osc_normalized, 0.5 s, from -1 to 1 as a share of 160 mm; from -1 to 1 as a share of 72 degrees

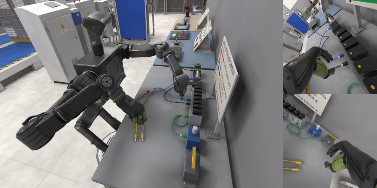R 348 -310 246, 0 0 -100, 100 -7 0, 24, tips 16 27 124, 24 66 125, 6 66 125, -10 40 66, -21 39 59. L 520 79 100, 0 0 -100, 9 -100 0, 25, tips 15 -27 124, 24 -67 125, 6 -67 125, -10 -42 63, -22 -40 57. Base. Camera 542 -733 749, -28 74 -61, 95 30 -8

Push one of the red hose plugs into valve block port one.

[-0.002, 0.000, 0.000, 0.000, 0.000, 0.000, 0.49, 0.000, 0.000, 0.000, 0.000, 0.000, 0.000, 0.000, 0.000, 0.000, 0.000, 0.000, 0.000, 0.000, 0.000, 0.000, -0.634, 0.273, 0.016, 0.002, 0.000, 0.382, 0.49, 0.000, 0.000, 0.000, 0.000, 0.000, 0.000, 0.000, 0.000, 0.000, 0.000, 0.004, 0.007, -0.003, 0.001, 0.010, 0.000, 0.000, 0.000]
